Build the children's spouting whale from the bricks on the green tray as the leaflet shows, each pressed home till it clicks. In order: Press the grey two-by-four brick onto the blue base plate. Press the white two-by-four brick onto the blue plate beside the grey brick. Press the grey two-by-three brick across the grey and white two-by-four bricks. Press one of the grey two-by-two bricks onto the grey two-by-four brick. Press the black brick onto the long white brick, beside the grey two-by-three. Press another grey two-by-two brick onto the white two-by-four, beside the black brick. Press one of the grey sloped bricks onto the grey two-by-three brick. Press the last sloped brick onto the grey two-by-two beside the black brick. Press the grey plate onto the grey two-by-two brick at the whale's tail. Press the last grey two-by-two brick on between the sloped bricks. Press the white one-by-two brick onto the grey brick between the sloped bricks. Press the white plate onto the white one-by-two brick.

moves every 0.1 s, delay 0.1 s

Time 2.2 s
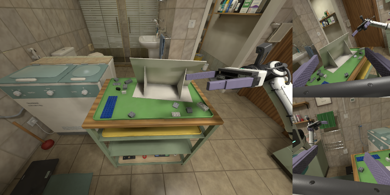C542 R541549322401507492495534594128e615580262 L429534273575507565563522425128e389601208 E496542

hold
B500500497
B501500489
B502500479
R501500500 B503500468
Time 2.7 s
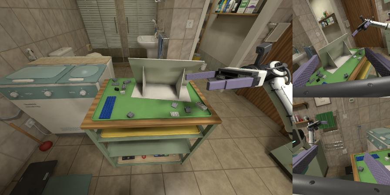C542 R541549322401507492495534594128e614580262 L429534273575507565563523425128e389601207 E496542

B504500458
L501500501 B505500450
B506500442
B507499435
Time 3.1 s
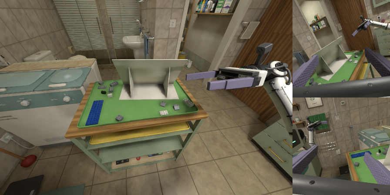C542 R541549322401507492495534594128e614580264 L429534273575507565563522425128e389601205 E496542

R501500500 B507499429
B507499425
B508500423
B508500422
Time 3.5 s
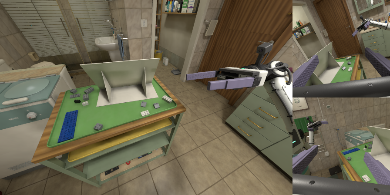C542 R541549322401507492495534594128e613579264 L429534273575507565563523425128e389601204 E496542

B508500422
B507499423
L500500500500500500500 B507499426
L500500500 B507499431
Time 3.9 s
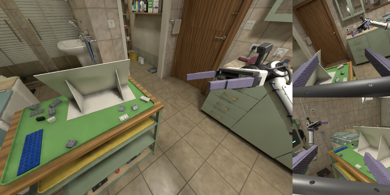C542 R541549322401507492495534594128e614579264 L429534273575507565563522425128e389601204 E496542

B506500437
B505500444
B505500453
L500500499 B504500462
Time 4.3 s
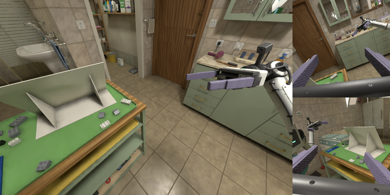C542 R541549322401507492495534594128e615579261 L429534273576507565562522425128e388601208 E496542

B503500471
R499500499 L499500499 B502500482
R499500500 B501500492
R498500501
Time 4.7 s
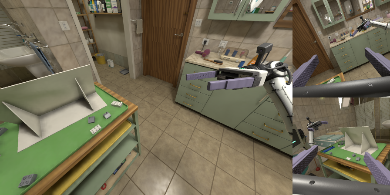C542 R541549322401507492495534594128e615580262 L429534273575507565562522425128e388601207 E496542

R499500500
hold
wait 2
E506501
E526503
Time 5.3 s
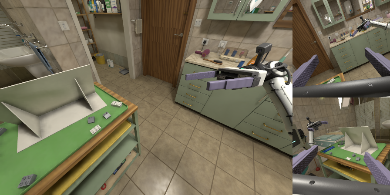C542 R541549322401507492495534594128e615580261 L429534273575507565563522425128e389601208 E496542

E556507
E590512
E618516
E637519
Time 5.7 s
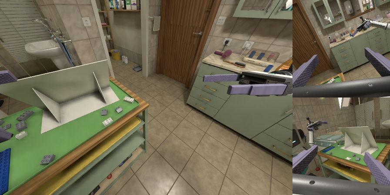C544 R563548308402507517519534592128e619579230 L442533289590507544541522412128e387600236 E511544

E643519
E636518
E616515
E586512
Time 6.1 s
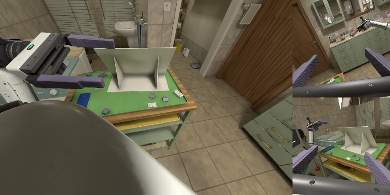C548 R594547264424507565563534570128e603577168 L481532309599507492491522403128e406598292 E542548

hold
hold
hold
hold
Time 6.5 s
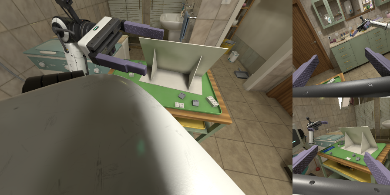C550 R600546235446507584580534549128e582576141 L504531311593507464463522410128e428598316 E558550

hold
hold
hold
L511498505501498503500
L523497510502496506500
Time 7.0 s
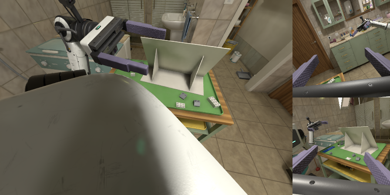C550 R600546234447507584581534548128e581576140 L506531311593507464463522410128e429598316 E559550

L535499516502494508500
L543500521502492510500
L546501524502490512500
L547501526502489513500
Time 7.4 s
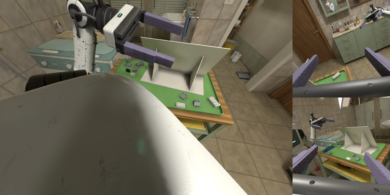C550 R600546234447507584581534548128e581576140 L524531319594525475469520407128e423579332 E559550

L546501527502489513500
L545501528501488512500
L544500529500488512500
L542499530500488513500
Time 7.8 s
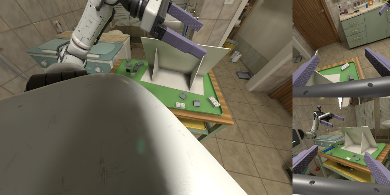C550 R600546234447507584581534548128e581576140 L544531331590543490481517403128e424546346 E559550

L541499532500487513500
L540498534499487512500e531427504
L537496537498487512500
L535495538498487512500
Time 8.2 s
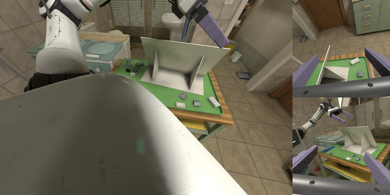C550 R600546234447507584581534548128e581576140 L560531343581559503494514401128e432520348 E559550

L530492542498486511500
L524490545497486511500
L514486548496486510500
L504483548496486510500
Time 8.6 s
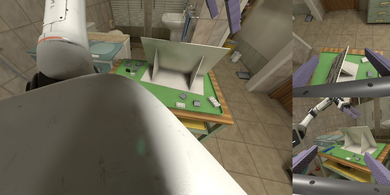C550 R600546234447507584581534548128e581576140 L572527362567573515511510401128e451499345 E559550

L490480546495486510500e530486492
L478479542495486509500e524490493
L468480536495486508500e515491493
L462480530495487508500
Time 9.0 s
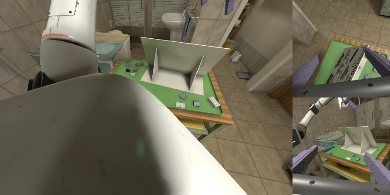C550 R600546234447507584581534548128e581576140 L566519381552583521530506405128e465492341 E559550

L458481526494487508500
L457483522494487507500
L460486517495488505500
L466490512496491504500
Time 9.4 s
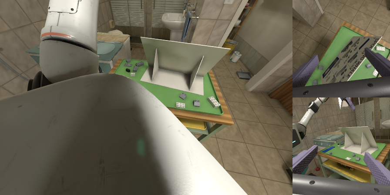C550 R600546234447507584581534548128e581576140 L548511392539590522547501412128e470488338 E559550

L475495508498494504500
L483499505499496503500
L492501502499497501500
L497501501
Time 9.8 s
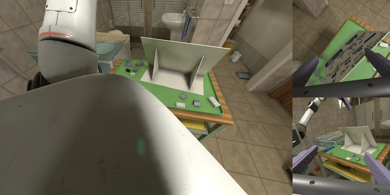C550 R600546234447507584581534548128e581576140 L538509395533592522555500416128e469487337 E559550

hold
hold
R500499500 L500499500
R500495500e500495500 L500495500e501496501
R500487500e500487500 L500487500e500488501
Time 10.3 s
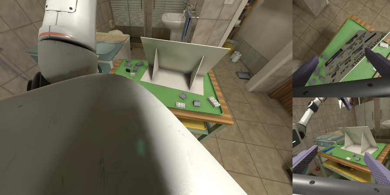C550 R600545234447507584581534548128e581576140 L538509395533592522555500417128e469487337 E559550

R500480500e500480500 L500480500e501481500
R500479500e500479500 L500479500e501479500
R500483500e499482500 L501484500e498482501
R500491500e499490500 L501491500e498489501
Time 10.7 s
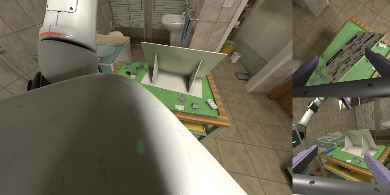C550 R600545234447507584581534548128e581576140 L538508395533592522555500417128e470487337 E559550

hold
hold
hold
hold
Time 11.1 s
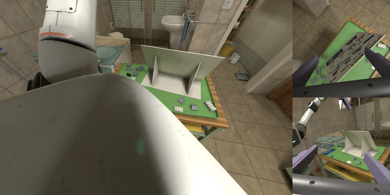C550 R600546234447507584581534548128e581577140 L538509395533592522555500416128e469487337 E559550

L490504501501500499460
L478509502501498498460
L468519505502497497460
L463530506502497497500
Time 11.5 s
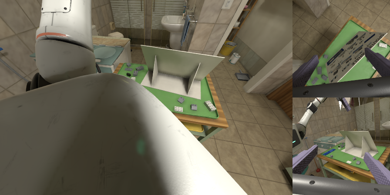C550 R600546234447507584581534548128e581576140 L534511395534591523556500417128e461488339 E559550

L463536507502497497460
L465538508502497497460
L467539508502498497463e461549511
L467540509501498498500
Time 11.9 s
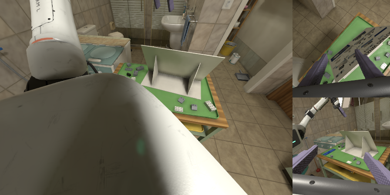C550 R600546234447507584581534548128e581577140 L516528399538588529560500420054e434508345 E559550

L468541512501499499500
L470542513501499499500
L472543513
L474544515
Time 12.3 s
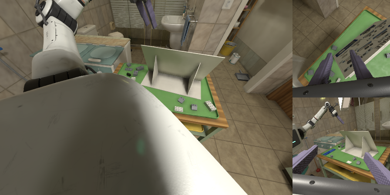C550 R600545234447507584581534548128e581576140 L503545404540586532562500421048e426535348 E559550

L475544517
L476545518499501502500e501541495
L479545519499502502500
L481546521499502503500
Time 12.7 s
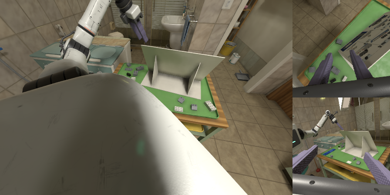C550 R600546234447507584581534548128e581576140 L494562411540586531561500421048e427552347 E559550

L485546522498503503500
L488547522498503504500
L492547523498504504500
L496547522498504504500
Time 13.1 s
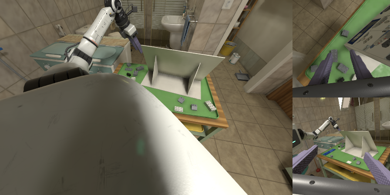C550 R600546234447507584581534548128e581577140 L487586421537589525557500418048e428557346 E559550

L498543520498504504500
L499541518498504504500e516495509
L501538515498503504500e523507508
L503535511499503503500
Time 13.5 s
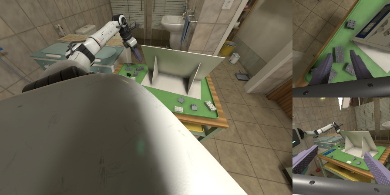C550 R600546234447507584581534548128e581577140 L486603429534592520552500414048e431554348 E559550

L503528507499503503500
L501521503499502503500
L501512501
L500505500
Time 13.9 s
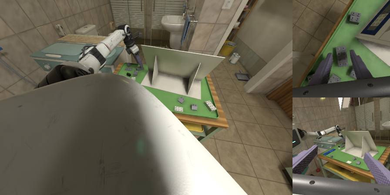C550 R600545234447507584581534548128e581576140 L487615432530594516548500412048e440559351 E559550

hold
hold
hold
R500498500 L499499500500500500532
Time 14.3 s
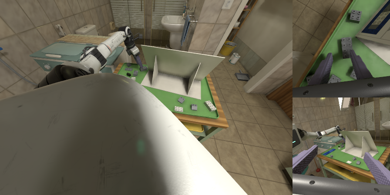C550 R600545234447507584581534548128e581576140 L487617432530594517548500412048e440559350 E559550

R500489500 L495494495501497499500
R500478501499501500500 L491489490501494498500e471495490
R500473500 L491489487501493497500e471500487
R500474500 L492493485501493497500e475507486
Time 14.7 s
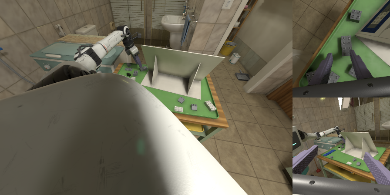C550 R600541234447507585581534548128e582574141 L484614430530593519552501414048e434558349 E559550

R501476500 L492496485501493498500e480515484
R501476500 L491496485501493498500
R500474500 L490495482501491498500
R500470500 L489494474502488498500
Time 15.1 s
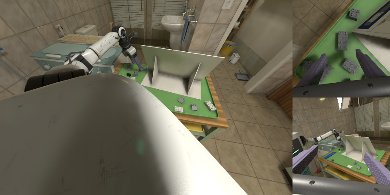C550 R600530234447508585581534547128e586569142 L481612423532592524561500421080e425564342 E559550

R500469500501500500500 L488494467502485497500
R499475499 L489493463502483498500
R499484499501499500500 L494493462502483499500
R500493500 L500494460501483499500
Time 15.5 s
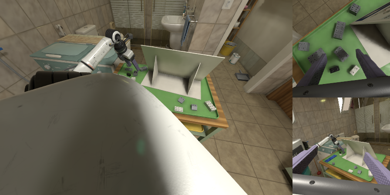C550 R600518234447508585581534548128e590563145 L476609410528589535577501436080e417576329 E559550

L506494459499483499500
L513495459498483500500
L518496461497484501500
L521498467497486501500e501488513
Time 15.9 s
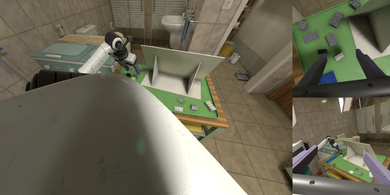C550 R600516234446507584581534549128e591563146 L477606393519589542591500458080e415582322 E559550

L520500475497489500500e497479517
L515504483497493500500e500483514
L511505490498496500500
L506503496499498500500
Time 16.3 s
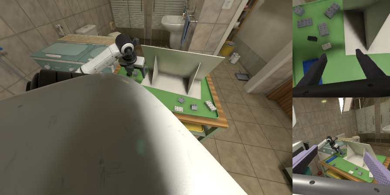C550 R600516234446507584581534549128e591563146 L485606381510590542597500475080e415576328 E559550

hold
hold
B500500501
B500500507
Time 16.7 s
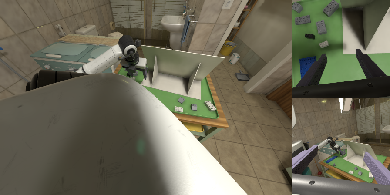C550 R600516234447507584581534549128e591563146 L486606380510590541597500476080e415576328 E559550

B500500517
B500500529
L499501500 B500500539
R500500501 B500500548
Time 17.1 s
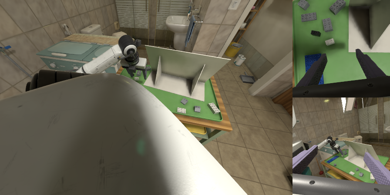C550 R600516234447507584581534548128e592563148 L486606380510591541597500476080e413576327 E559550

L499500500 B500500557
R500500501 B500500564
L499500500 B500500569
L499500500 B500500574
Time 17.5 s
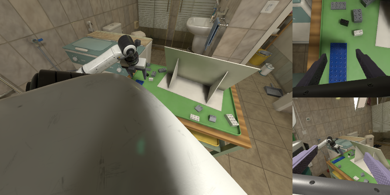C550 R600516234446507584581534549128e591563146 L486606380510591541597500476080e415576328 E559550

B500500577
B500500578
R500499501 B500500578
B500500576
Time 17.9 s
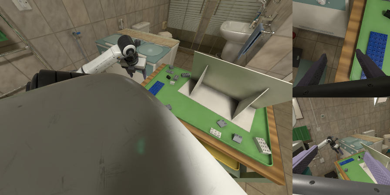C550 R600516234446507584581534549128e591563146 L486606380510591541597500476080e415576327 E559550

R500500500 B500500572
B500500567
B500500562
B500500554
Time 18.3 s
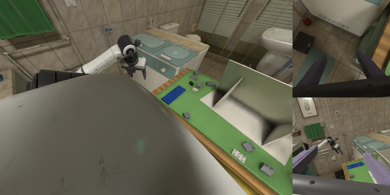C550 R600516234446507584581534549128e591563147 L486606380510591541597500476080e415576327 E559550

R500500499 B500500545
L501500500 B500500535
B500500525
B500500514
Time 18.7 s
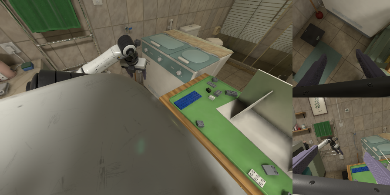C550 R600516234446507584581534549128e591563146 L486607380510591541597500476080e415576328 E559550

R500500499 L501500500 B503500505
B513500500
B528500499
B543500500
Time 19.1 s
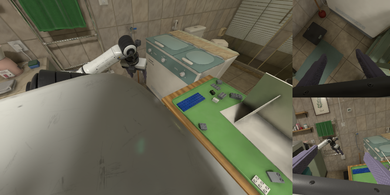C550 R600515234447507584581533548128e593563148 L487606380510590541597500476080e418576330 E559550

B550500500
B550500500
R499500499500500500500 B542500500
R499499499 B528500500
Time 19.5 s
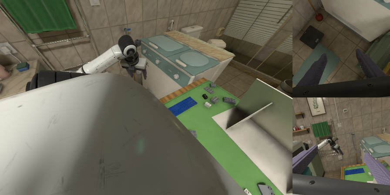C550 R600516234447507584581534548128e591563146 L486607380510591541597500476080e415576328 E559550

L499499499 B511500500
B501500493
B498500481
R500500499 L501500500 B499500466
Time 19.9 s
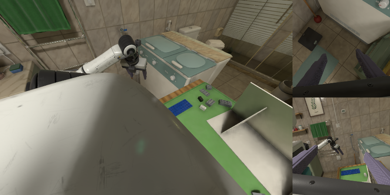C550 R600516234446507584581534549128e590563145 L486606380510591541597500476080e417576329 E559550

B500500454
L501500500 B500500443
R500500499 L501499500 B500500435
R500500499 B500500430
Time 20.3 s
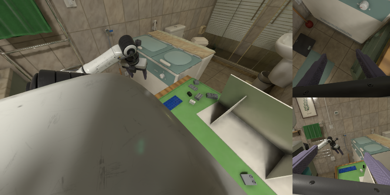C550 R600516234447507584581534548128e589563143 L487607380510591541597500476080e418575330 E559550

B500500427
R500500499 B500500426
L500500499500501500500 B501500429
R500500500 B501500435
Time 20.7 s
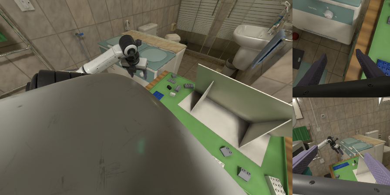C550 R600516233447507584581534548128e591563146 L487606380510591541597500476080e416575329 E559550

B500500443
B499500453
L499500500 B500500466
R499500501 B500500479
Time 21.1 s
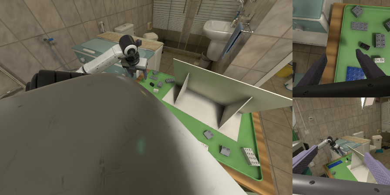C550 R600516233447507584581534548128e591563146 L487606380510591541597501476080e415575329 E559550

R500500502 L499501501
R500500502 L498500500
L498500500500499499500
L500500500
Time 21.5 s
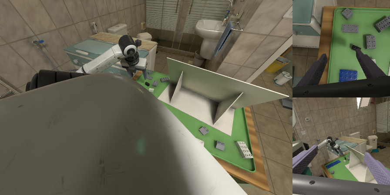C550 R600516234447507584581534548128e591563146 L486606380510591541597500475080e415576328 E559550

L501500500500500500500
hold
hold
L501496500499496500500e500489508
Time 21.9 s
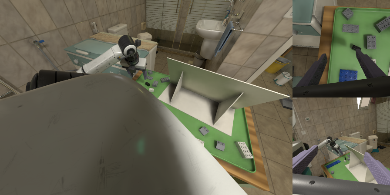C550 R600516234447507584581534548128e591563146 L486607380510591541597500476080e415576328 E559550

L503492501498491500500e502478517
L507491502496487501500e509473525
L511492503495484501500e516470529
L515493504495483500500
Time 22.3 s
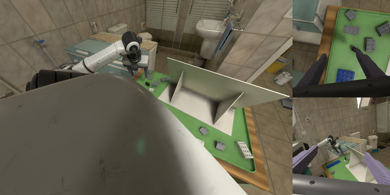C550 R600516234447507584581534548128e591563146 L488604380505592539599500488080e417568335 E559550

L516495504495483499500
L516497504495484499500
L514498505495486499500
L513499505495486499500e519420512
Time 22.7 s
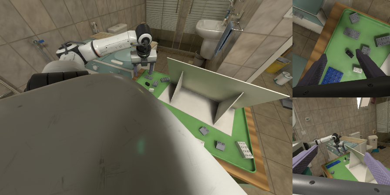C550 R600516234447507584581534548128e591562146 L495602382495595532599500513080e425550346 E559550

L516499505495485498500e528423507
L523501505494484497500
L527502507493484496500
L531504508492485496500
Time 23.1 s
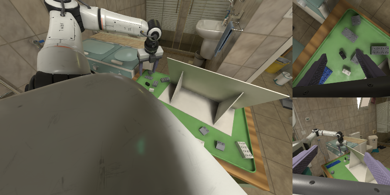C550 R600516234447507584581534548128e591563146 L501601385490597523593501536080e437519350 E559550

L538507511491487495500
L545510512491493494500
L546514513492503494500
L542517512494512495500
